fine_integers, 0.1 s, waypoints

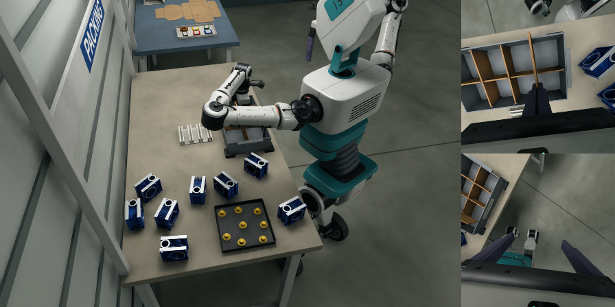R 330 -173 329, 0 0 -100, 0 -100 0, 128. L 348 279 126, 1 3 -100, -91 42 0, 3. Base. Camera -566 973 1038, 59 -41 -70, -58 -81 -1
32958,-17347,32884,-31403,-7,-12,12800,34805,27902,12636,-16808,26219,278,277,0,0,0

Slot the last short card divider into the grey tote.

32931,-17406,32877,-31404,-6,-11,12800,34801,28067,11837,-16826,26238,195,0,-3,3,3
